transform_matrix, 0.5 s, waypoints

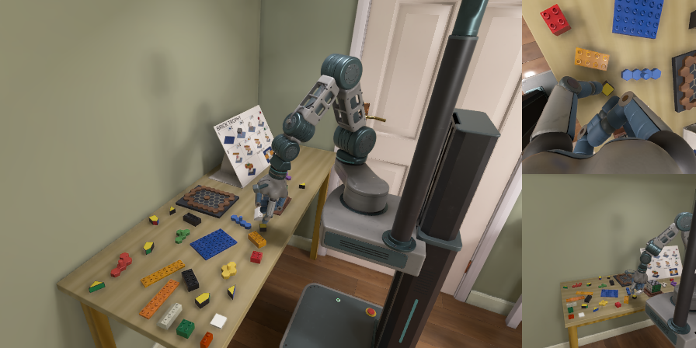R 368 123 68, 18 10 -98, 47 -88 0, 38, tips 0 -28 158, -23 0 97, 0 29 158, 14 0 131. Base. Camera 29 945 701, 35 -81 -47, -91 -42 4
matrix: 0.861 0.474 0.182 0.368 0.463 -0.880 0.103 0.123 0.209 -0.004 -0.978 0.068; gripper: 0.038; thumb: 0.000 -0.028 0.158; index: -0.023 0.000 0.097; middle: 0.000 0.029 0.158; ring: 0.014 0.000 0.131
base: 0.000 0.000 0.000

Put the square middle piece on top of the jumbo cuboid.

matrix: 0.860 0.476 0.182 0.370 0.465 -0.879 0.103 0.125 0.209 -0.004 -0.978 0.024; index: -0.023 0.000 0.098; ring: 0.017 0.000 0.129
